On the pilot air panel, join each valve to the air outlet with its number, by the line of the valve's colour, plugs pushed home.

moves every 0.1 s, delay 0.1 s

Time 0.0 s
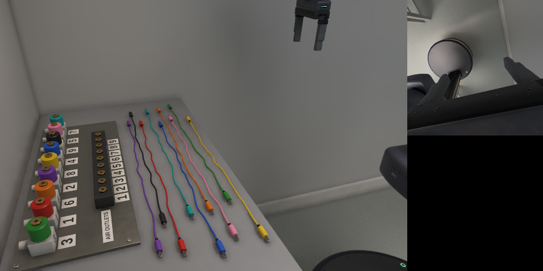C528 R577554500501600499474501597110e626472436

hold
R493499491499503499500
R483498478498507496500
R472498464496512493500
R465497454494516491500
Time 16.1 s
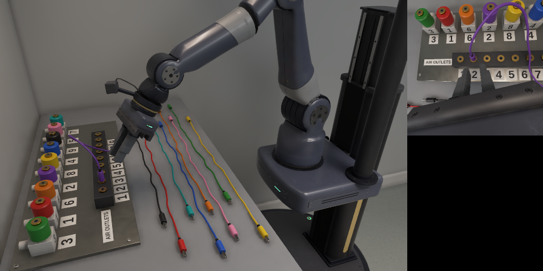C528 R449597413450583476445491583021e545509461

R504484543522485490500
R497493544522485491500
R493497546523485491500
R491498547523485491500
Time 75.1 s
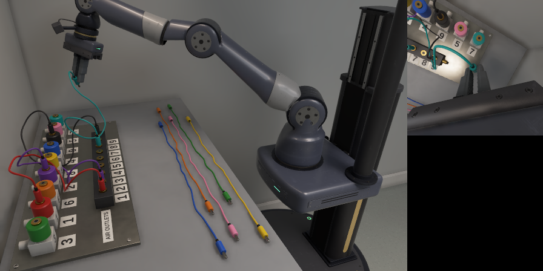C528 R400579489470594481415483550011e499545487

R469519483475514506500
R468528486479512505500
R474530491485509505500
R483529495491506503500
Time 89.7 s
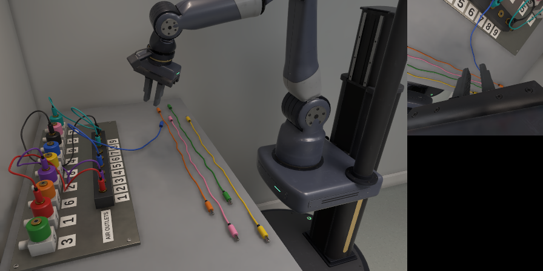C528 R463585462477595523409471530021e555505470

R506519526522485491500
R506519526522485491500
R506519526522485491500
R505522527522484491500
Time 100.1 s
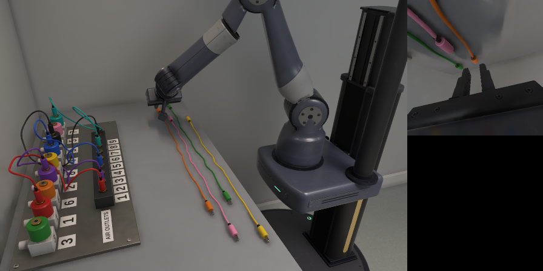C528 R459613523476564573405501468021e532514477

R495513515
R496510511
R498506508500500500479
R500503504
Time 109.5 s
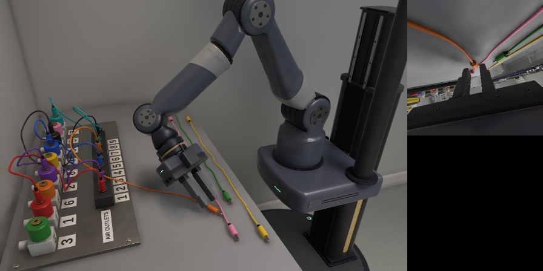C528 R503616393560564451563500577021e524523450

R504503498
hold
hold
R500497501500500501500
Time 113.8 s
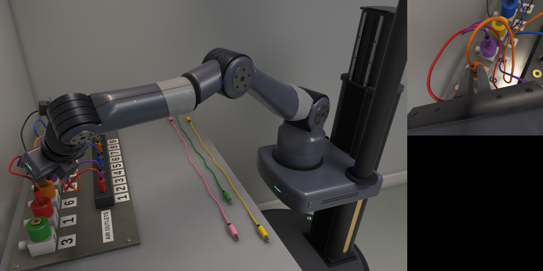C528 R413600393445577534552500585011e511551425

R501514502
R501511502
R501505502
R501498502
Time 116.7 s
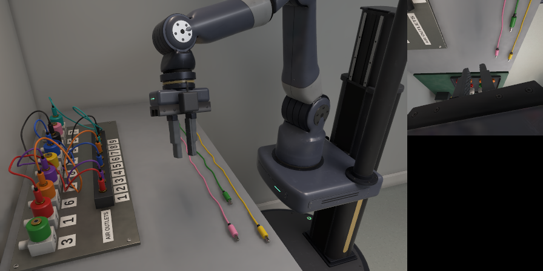C528 R492585389512590458587511548021e552507459

R535541500482508485500
R528542492485507488500
R519536487489505491500
R512528485493503494500
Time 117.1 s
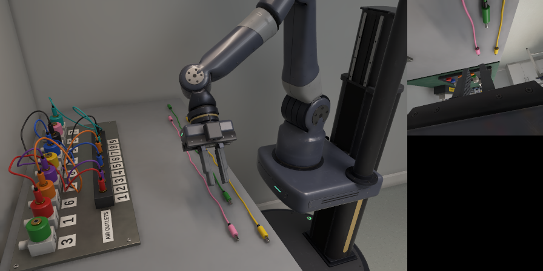C528 R508603388523571433594503535021e551507461

R506517489496502497500
R503508496
hold
R500499500
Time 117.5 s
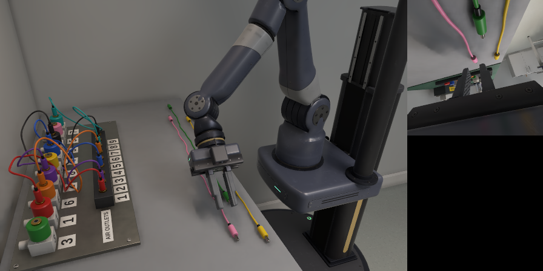C528 R512611384524564427595500531021e544510456

hold
R501503497
R504509490
R506513485
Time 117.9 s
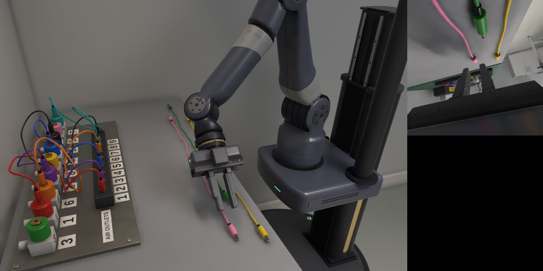C528 R512612382524564427595500532021e544510456

R505513485
R504511488
R504507491
R503504494500500500479
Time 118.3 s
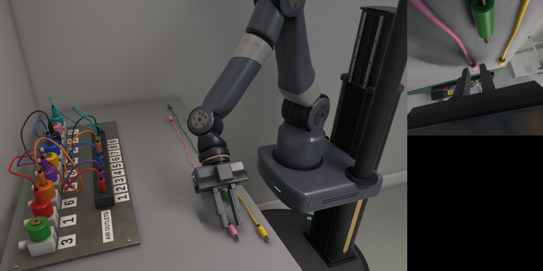C528 R514618376524564427595500532021e541513450

hold
hold
hold
hold
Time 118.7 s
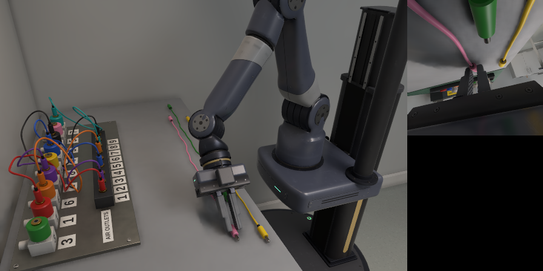C528 R515619375524564427595500532011e541514449

R500500501
R499492502500498502500
R497477503502495506500
R491464509504491511500
R481460517507486517500
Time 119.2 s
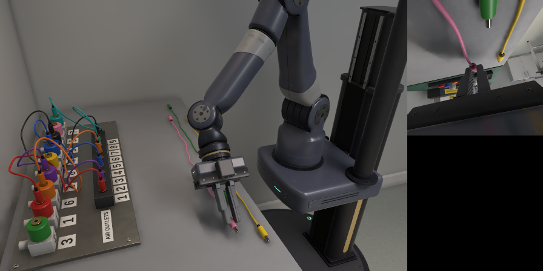C528 R514612376524567430593505537011e544512451

R472460524508483520500
R467462527509482522500
R467465527509483521500
R466463528509482522500
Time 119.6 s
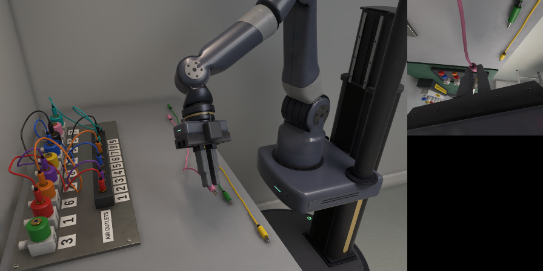C528 R503598384519580442579523557011e552507459

R466465528509482522500
R466468528509482522500
R465473528508482521500
R462478529509482521500
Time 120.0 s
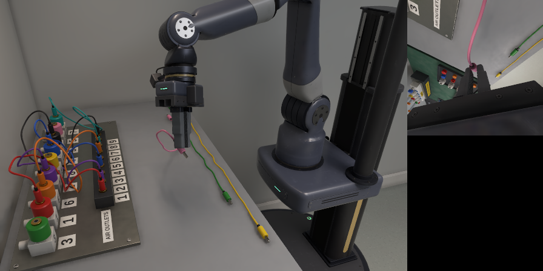C528 R488583396504590457550536579011e555506463

R460485529509483522500
R459492529509483522500
R457498530509482522500
R456505530509482522500
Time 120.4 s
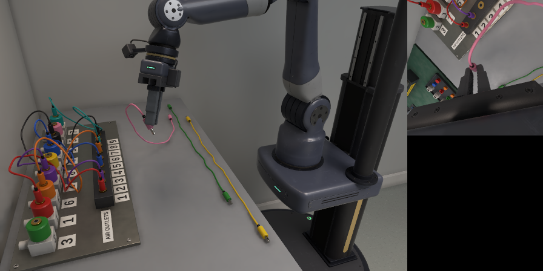C528 R468575411481593468509534594011e554506465

R454509530508483522500
R453512531508483522500
R453515531509483522500
R453516530509483522500
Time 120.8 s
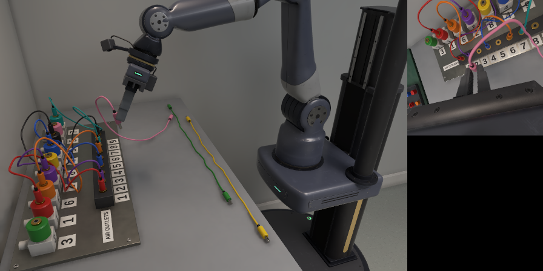C528 R447580424459587471474519595011e549507466

R462521524507486518500
R477528514504491511500
R488532506502495507500
R495531502
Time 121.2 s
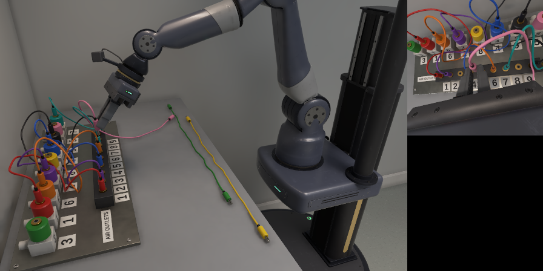C528 R433588432447579470455503589011e541510467

R499528501500499502500
R500526500
R500519500
R500509500501500500500
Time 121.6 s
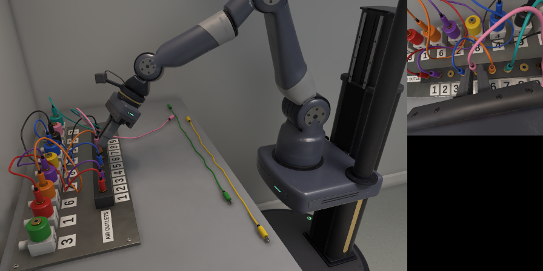C528 R432602432444577469453501588011e535512466

hold
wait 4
R500499500
hold
R501499500
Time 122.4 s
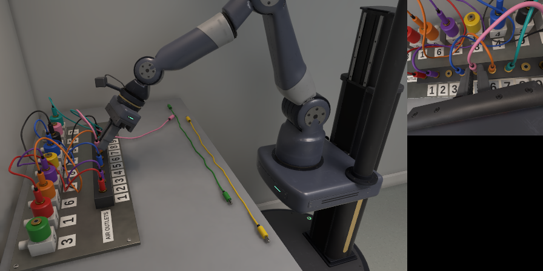C528 R432604432444577470453500588011e534513466

R501499500
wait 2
R501502501
R501504501
R500505500
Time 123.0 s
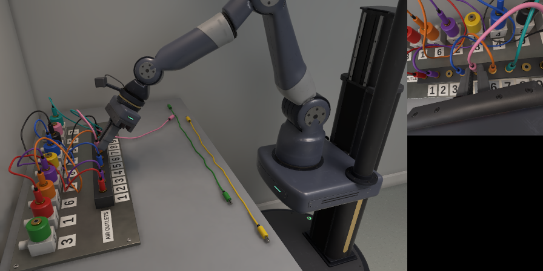C528 R432604432444578470453500588011e534513466

R500506500
R501509500
R501513501
R500518501
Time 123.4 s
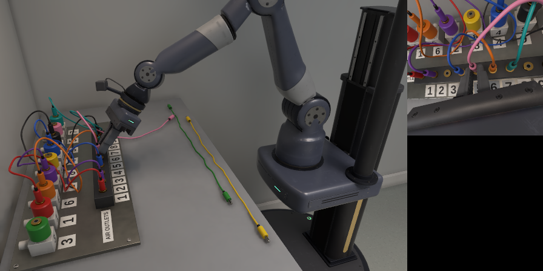C528 R432606432444577470453500588011e533514465

R500516501
R501515501
R501511501
R501505501
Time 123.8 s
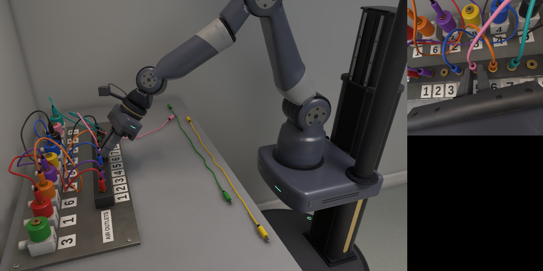C528 R432609432442576469453500588011e531514465

R501498501
R501497501
hold
hold
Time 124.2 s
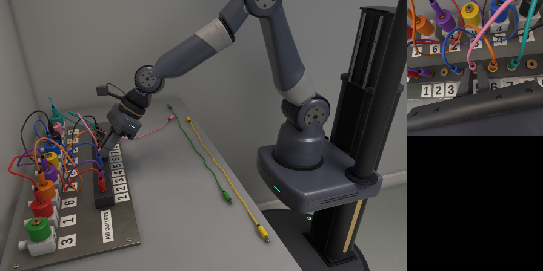C528 R432609432444578470453500588011e531515465

R500497501500500500510
hold
hold
R501499500
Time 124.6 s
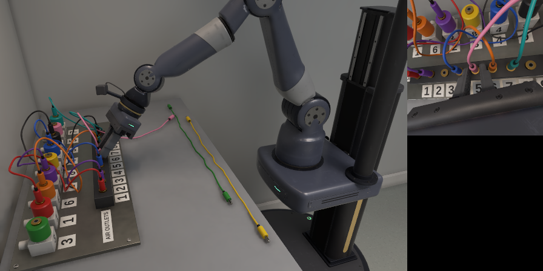C528 R431609432444578470453500588020e531514465

R506493503
R515481508502499498500
R524468513504498496500
R530459516505497495500
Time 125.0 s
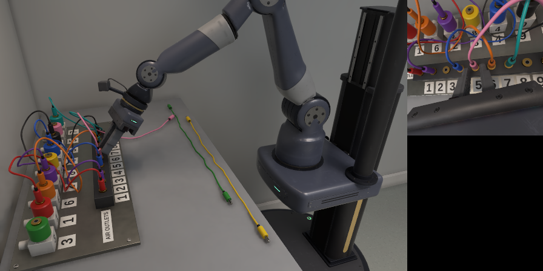C528 R434605434446579471452500588021e535512466

R532456518506497494500
R533455520507497494500
R531460526510496491500
R527468536514494487500
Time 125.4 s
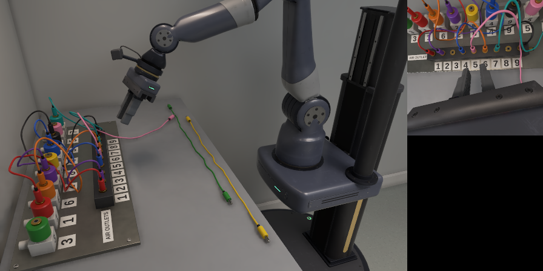C528 R446589440452584475449496586021e553506471

R520482541517492483500
R514498543520491481500
R509510541521491481500
R507516539520491481500
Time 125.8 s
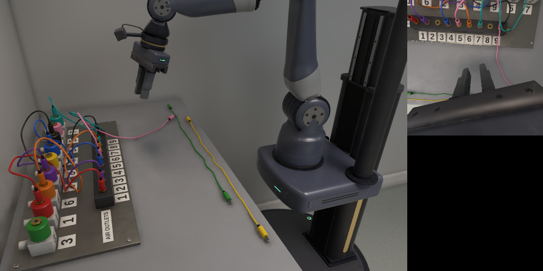C528 R457578458476597494437489577021e554505472

R507519539520491480500
R506521538521491481500
R506523537521491481500
R506524536520491481500
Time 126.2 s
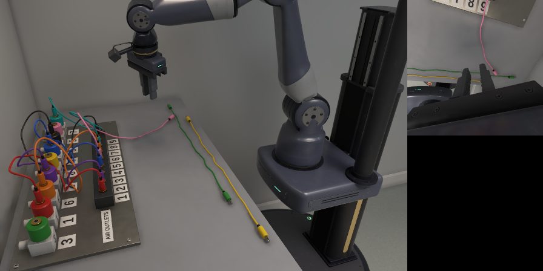C528 R460584473500598519426487565021e540510471

R506524536520491482500
R507525537520491482500
R508528536519491483500
R509532536517492484500
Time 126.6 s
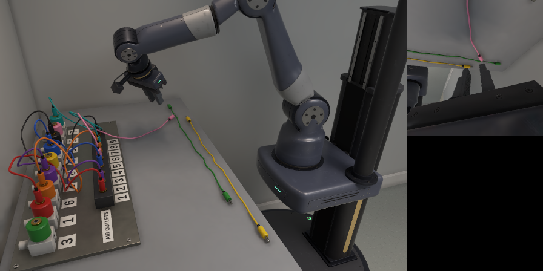C528 R462595489521585548414492551021e527516469

R510531530513494489500
R509526522508497493500
R507517514504498496500
R503508506
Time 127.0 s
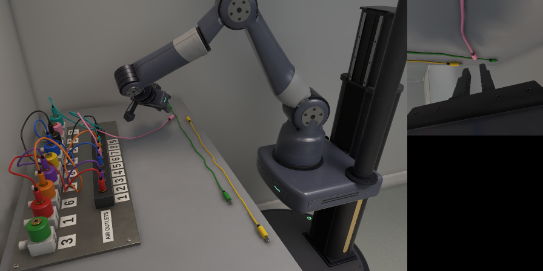C528 R466609504531565569409500541021e518523470

hold
hold
R503506507
R507512514
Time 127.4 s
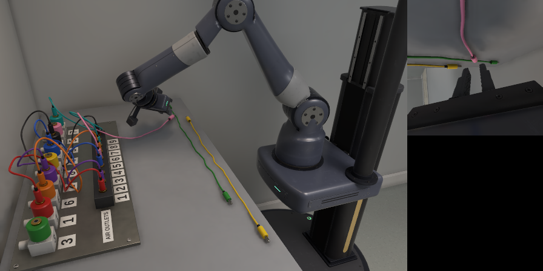C528 R467611505531564570408501540021e517524470

R508514516
R507513514
R505510511
R504506507500500500479
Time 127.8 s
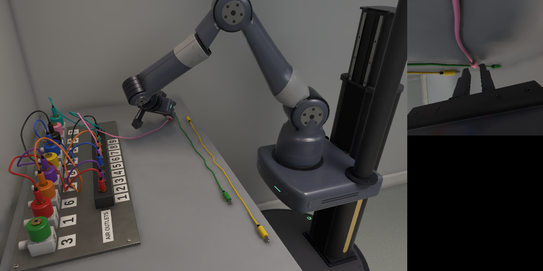C528 R470617511531564570408501540021e516525473

R502503504
hold
hold
R501497500
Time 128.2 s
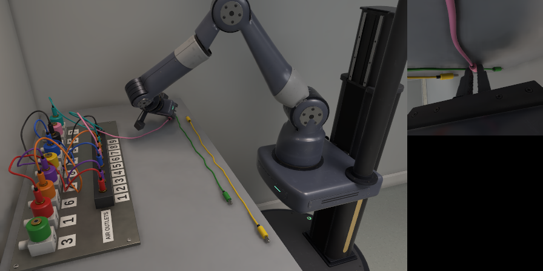C528 R470619513531564570408501540011e515525474

R499486499497500502500
R494473496493500504500
R481467488488501507500
R467467481485502508500
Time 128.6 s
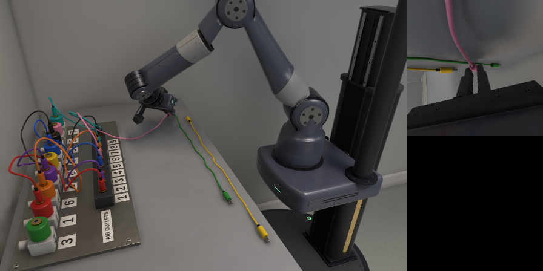C528 R469613513529568567408501540011e519522474

R460471477483502509500
R456474474482502510500
R456475473483502510500
R455475472483502510500
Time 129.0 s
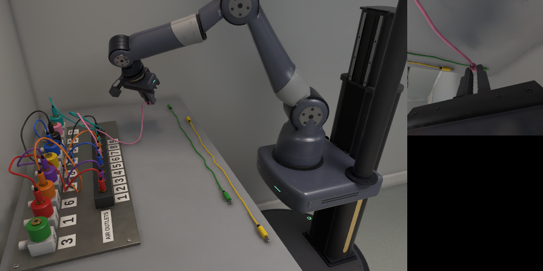C528 R453600503521586547410499543011e520521475

R455475472482502510500
R456476473482502510500
R455475473482502510500
R456476473482502510500
